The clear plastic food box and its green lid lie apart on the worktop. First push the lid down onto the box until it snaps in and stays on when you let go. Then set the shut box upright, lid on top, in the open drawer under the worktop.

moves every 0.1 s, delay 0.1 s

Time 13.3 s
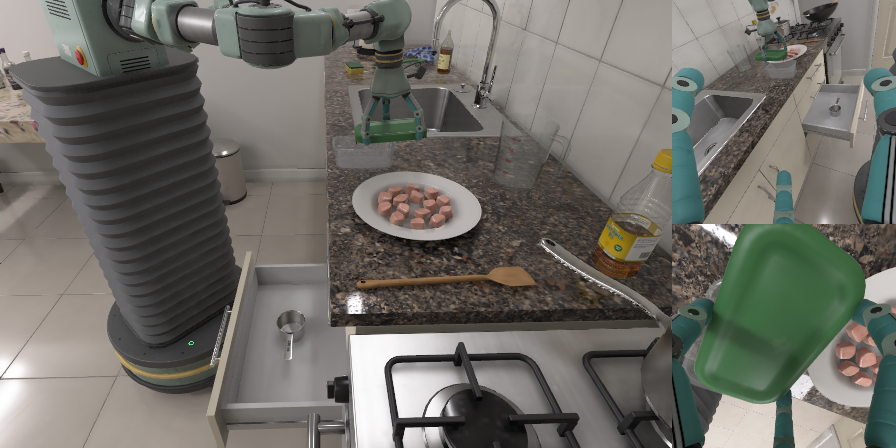C536 R530589471510600500501500400124t500428647i560534647m441534647e466529428 L429556608550516415418476447142t500582647i571459647m429459647e340579637

R493499496
hold
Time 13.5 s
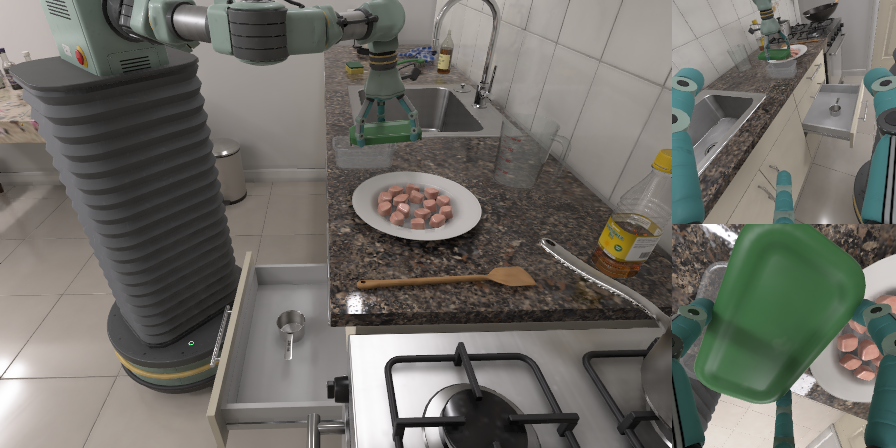C536 R527589469510600500501500400124t500428647i560534647m441534647e464528426 L429556609550516415418476447142t500582647i571459647m429459647e340579637

hold
hold
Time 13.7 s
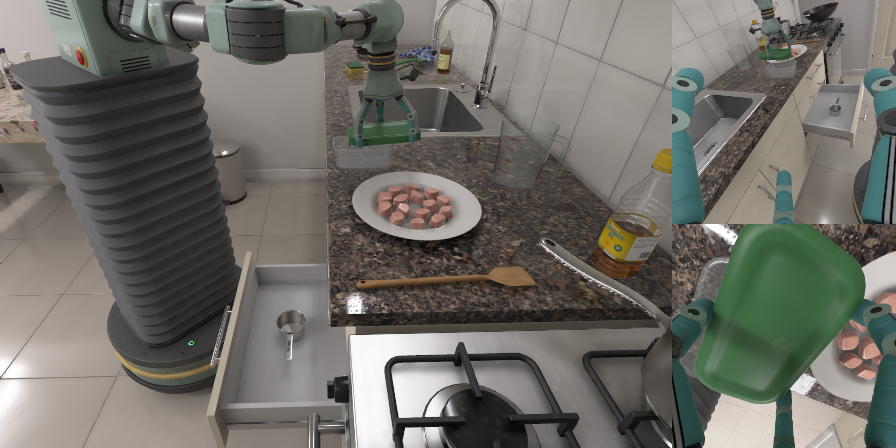C536 R526590468510600500501500400124t500428647i560534647m441534647e464528425 L429556608550516415418476447142t500582647i571459647m429459647e340579637

hold
Rt500512502i487489502m512490502
R499498500
R500498500
hold
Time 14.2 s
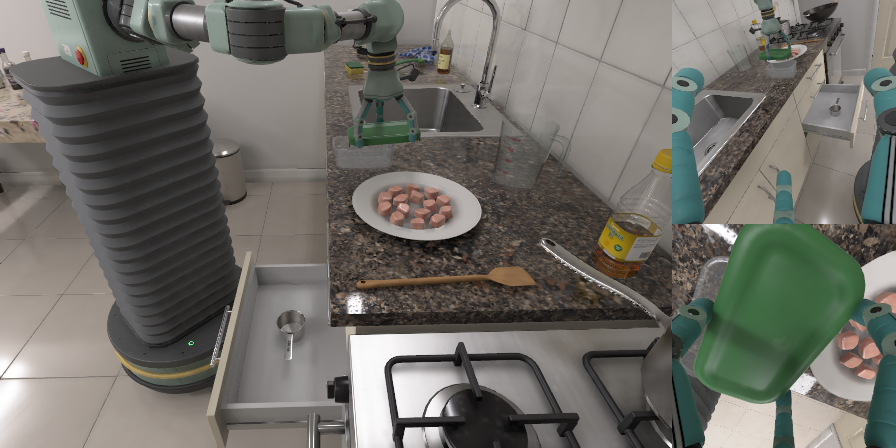C536 R526590468510600500501500400124t500428647i560534647m441534648e464528425 L429556608550516415418476447142t500582647i571459647m429459647e340579637

hold
hold
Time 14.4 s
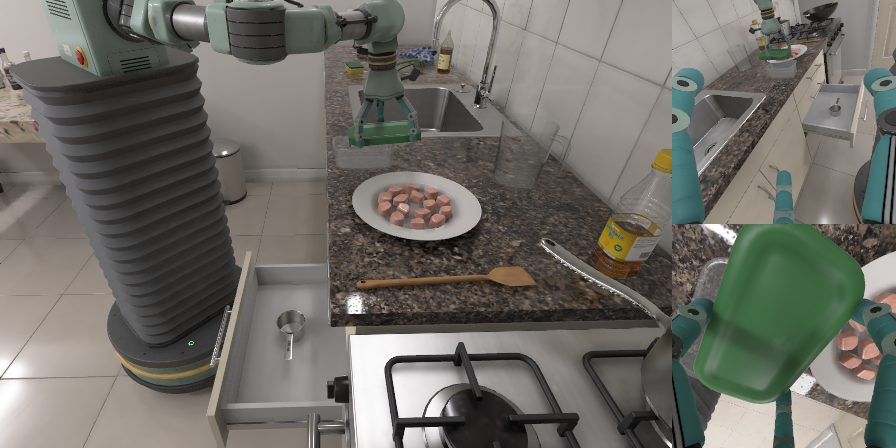C536 R526590468510600500501500400124t500428647i560534647m441534648e464528425 L429556608550516415418476447142t500582647i571459647m429459647e340579637

hold
R492499502
R485499504
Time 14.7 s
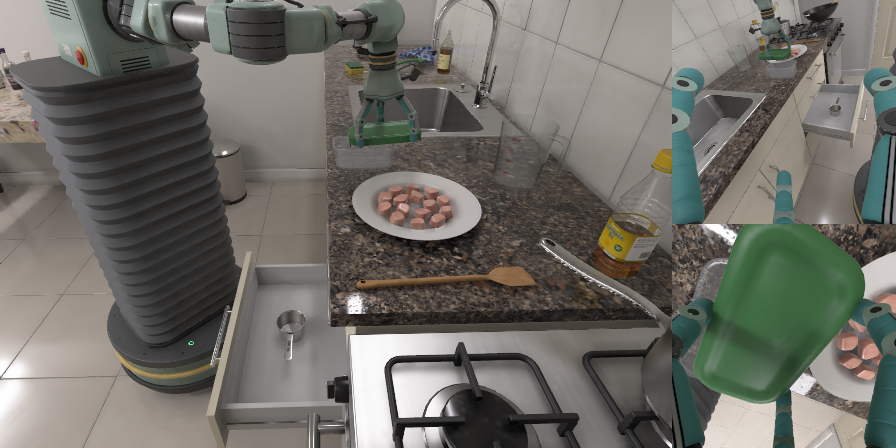C536 R526590468510600500501500400124t500428647i560534647m441534648e464528425 L429556608550516415418476447142t500582647i571459647m429459647e340579637

R476500506499501500500t500512502i488489502m511490502
R470500508
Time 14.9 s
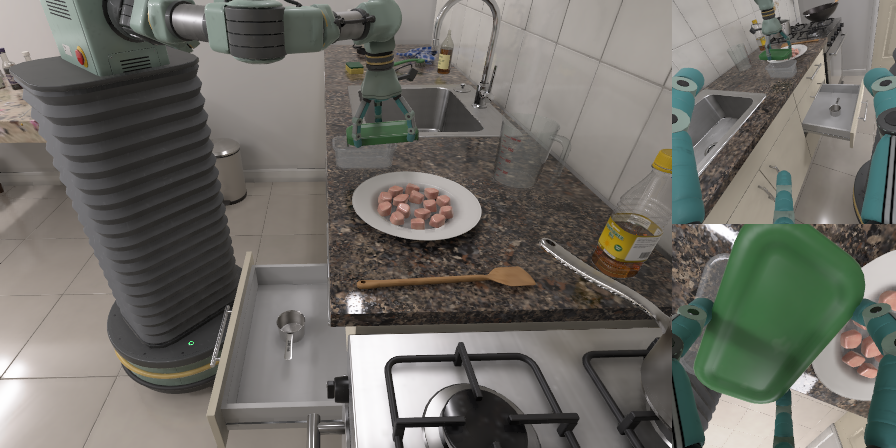C536 R525590469510600500501500400124t500428647i560534647m441534648e464527425 L429556608550516415419476447142t500582647i571459647m429459647e340579637

R470501508499501500500
R474501508
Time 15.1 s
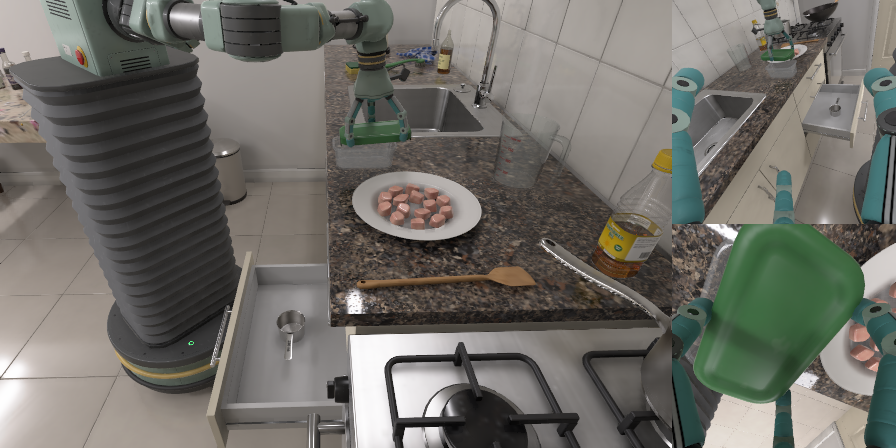C536 R520590470510600499501499400124t500427647i561533647m441533648e462526423 L429556608550516415418476447142t500582647i571459647m429459647e340579637

R482503511500501501500
R490506513
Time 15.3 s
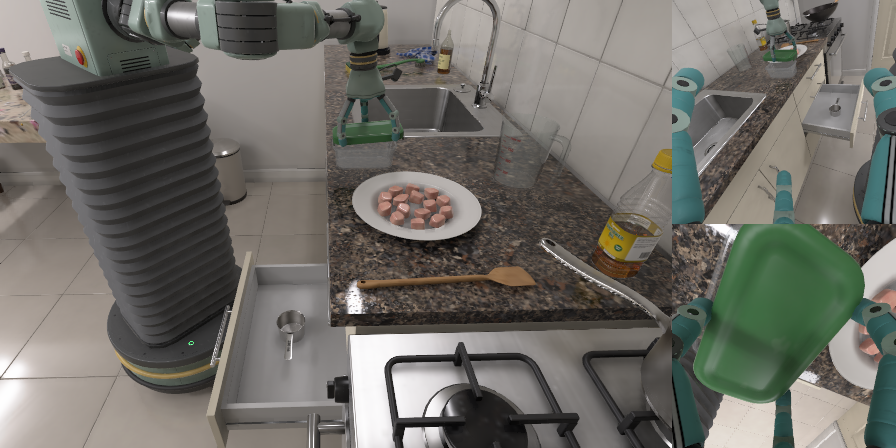C536 R516590472510599499500499400124t500427647i561533647m441533648e461525422 L429556608550516415418476447142t500582647i571459647m429459647e340579637

R496509514
R498510513
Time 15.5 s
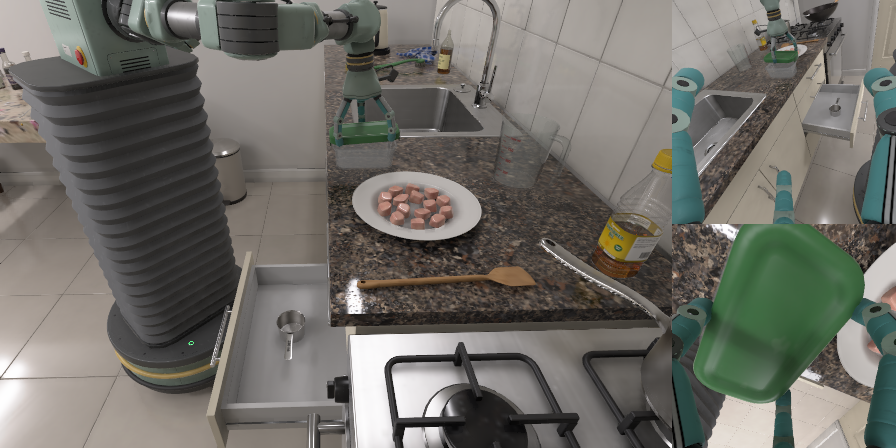C536 R515592474509600499500499400124t500427647i561533647m441533648e461526422 L429556608550516415418476447142t500582647i571459647m429459647e340579637

R499507509
R500504504501500500500
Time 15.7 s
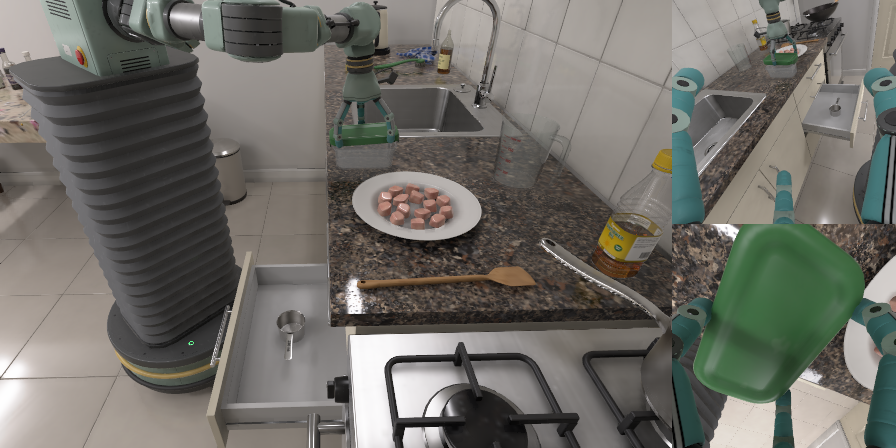C536 R515594476509600499500499400124t500427647i561533647m441533648e462527424 L429556609550516415419476447142t500582647i571459647m429459647e340579637

R502501501
R503500500502500500500
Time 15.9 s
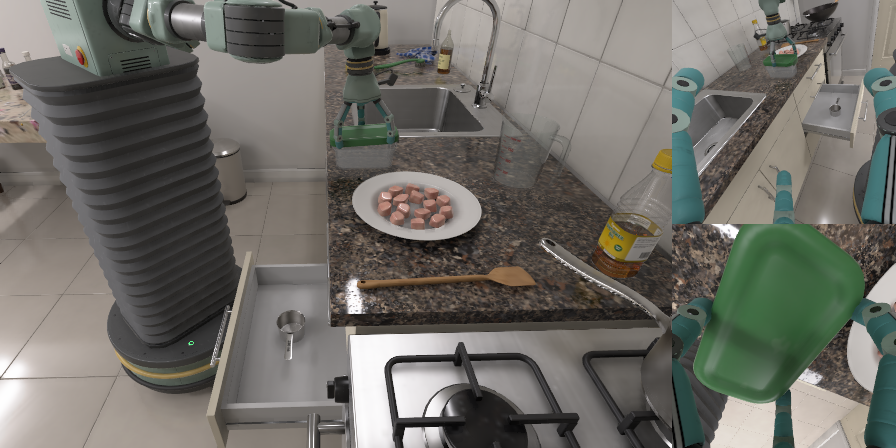C536 R515594477509600499500499400124t500427647i561533647m441533648e463527424 L429556609550516415418476447142t500582647i571459647m429459647e340579637

R504500500503500500500m510490501
R504500499504500502500
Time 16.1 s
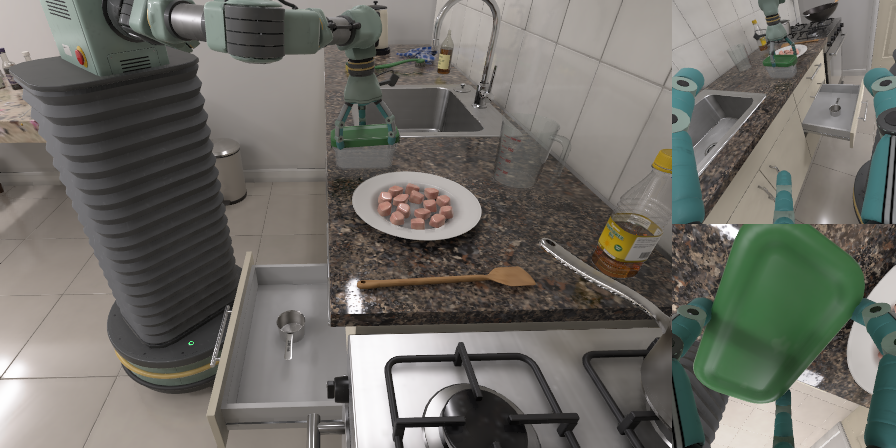C536 R516595476509600500500500400124t500427647i561533647m441533648e463527424 L429556608550516415418476447142t500582647i571459647m429459647e340579637

R503501499506499504500
R502503498508499507500
